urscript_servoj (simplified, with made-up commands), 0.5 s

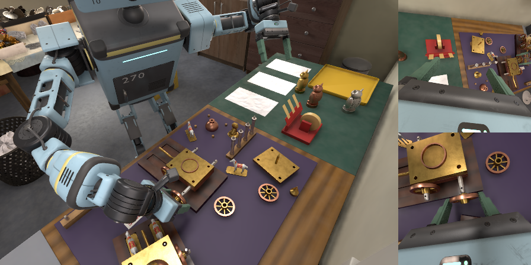R joints 109 26 -77 58 110 -82 -80, 625 -127 827, -17 54 -82, 95 31 0, 63. L joints 16 83 49 132 -90 80 -140, 440 390 1047, 64 -17 -75, -6 -98 18, 110. Torso joints 339. Base. Camera 929 -213 1399, -62 35 -70, 52 86 -3
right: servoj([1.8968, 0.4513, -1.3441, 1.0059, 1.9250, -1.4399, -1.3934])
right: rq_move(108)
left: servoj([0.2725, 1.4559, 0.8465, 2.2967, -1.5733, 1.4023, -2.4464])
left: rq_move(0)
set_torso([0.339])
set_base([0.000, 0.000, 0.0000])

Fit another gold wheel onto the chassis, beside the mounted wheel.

right: servoj([1.8900, 0.4315, -1.3449, 1.0586, 1.9096, -1.4076, -1.3284])
right: rq_move(131)
